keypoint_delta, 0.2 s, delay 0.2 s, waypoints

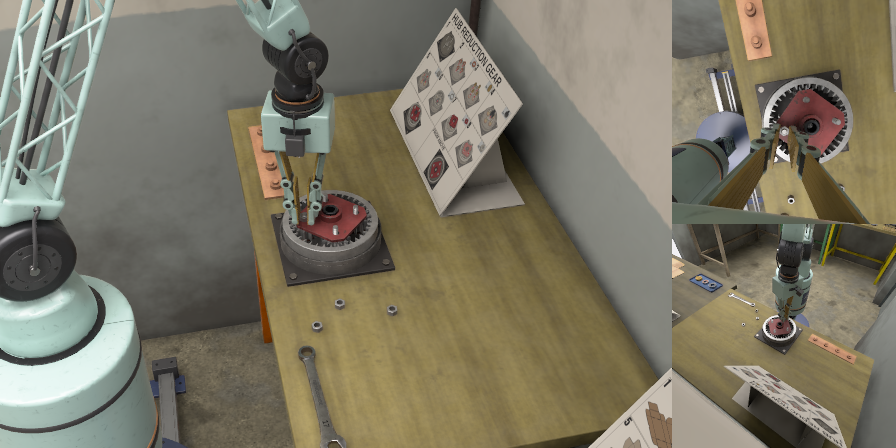R -74 1040 1254, 0 100 0, 99 0 -11, 17. Camera 1938, -1 65 76, 100 1 0

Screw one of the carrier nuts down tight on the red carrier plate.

R497500502518500524478500476
